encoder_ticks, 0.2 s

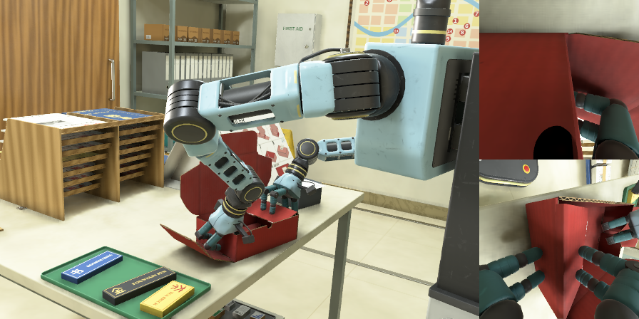R joints 36 39 -59 89 83 -57 -58, 465 -76 46, 3 61 -79, 3 79 61, 45, tips 19 -28 113, 19 33 116, -19 30 114, -19 -28 113. L joints 79 33 -125 102 32 -53 10, 481 131 12, 48 -2 -88, 4 100 0, 0, tips 18 6 107, 19 -6 107, -19 -6 106, -19 7 107. Torso joints 772. Base. Camera -336 911 516, 67 -70 -23, -72 -70 5
2461,2494,1373,3055,2987,1398,1388,45,19,-28,113,19,33,116,-19,30,114,-19,-28,113,2941,2420,629,3210,2408,1448,2158,0,18,6,107,19,-6,107,-19,-6,106,-19,7,107,772,0,0,2048

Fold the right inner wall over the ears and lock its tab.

2479,2479,1347,3053,2933,1384,1436,39,19,-26,113,19,27,115,-19,23,112,-19,-25,113,2955,2419,618,3219,2406,1448,2170,0,18,-4,100,19,9,94,-19,9,90,-19,-8,96,772,0,0,2048
